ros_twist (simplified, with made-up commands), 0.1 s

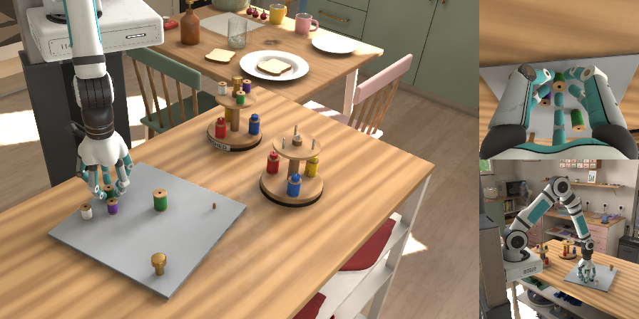R 500 -64 44, 0 0 -100, 46 89 0, 36, tips 0 -26 147, 25 -8 147, 15 21 146, -15 21 147, -24 -8 146. Base. Camera 1370 -234 754, -69 41 -59, 48 88 5

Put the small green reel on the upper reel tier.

twist: {linear: {x: -0.003, y: 0.001, z: -0.016}, angular: {x: 0.00, y: 0.00, z: 0.00}}
gripper: {position: 0.036}
thumb: {thumb_x: 0.000, thumb_y: 0.000, thumb_z: 0.000}
index: {index_x: 0.000, index_y: 0.000, index_z: 0.000}
middle: {middle_x: 0.000, middle_y: 0.000, middle_z: 0.000}
ring: {ring_x: 0.000, ring_y: 0.000, ring_z: 0.000}
little: {little_x: 0.000, little_y: 0.000, little_z: 0.000}
cmd_vel: {linear: {x: 0.000, y: 0.000}, angular: {z: 0.00}}
